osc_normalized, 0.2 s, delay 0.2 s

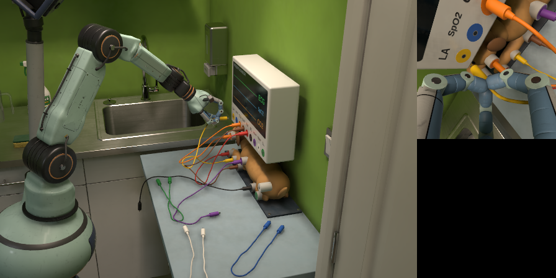R 577 272 200, 72 -1 -70, -70 -1 -72, 1, tips 0 -7 130, 9 3 133, -9 4 132. Camera 130 -1302 887, 23 88 -43, 97 -25 -1

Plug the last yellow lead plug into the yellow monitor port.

[0.000, 0.000, 0.000, 0.000, 0.000, 0.000, 1.00, 0.000, 0.000, 0.000, 0.000, 0.000, 0.000, 0.000, 0.000, 0.000]
